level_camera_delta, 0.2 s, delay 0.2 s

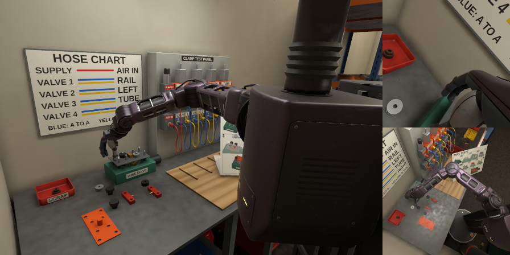R -303 373 769, 1 100 0, -82 1 57, 46, tips 13 10 105, 20 69 106, 5 69 105, -8 34 55, -18 32 49. Base. Camera 497, 1 30 95, 100 -4 0

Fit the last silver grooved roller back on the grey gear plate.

R469557460499429500501t500499500i500501500m500501500r500500500l500500500 B500500500
